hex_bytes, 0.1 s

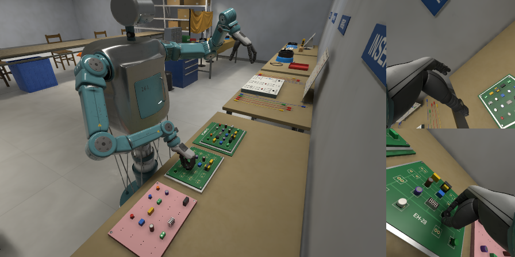R -18 659 698, 3 100 -2, 87 -4 -49, 9, tips 15 29 125, 15 61 126, 7 43 67. L 261 233 1069, 0 100 0, -88 0 48, 96, tips 15 12 123, 21 -106 124, 4 -106 125. Base. Camera 682, 1 53 85, 100 -1 0

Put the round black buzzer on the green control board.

8027EA7F5800800800EFE8017B480C80283E80B800800800800800800800800800000800800800800800800800800800800800800
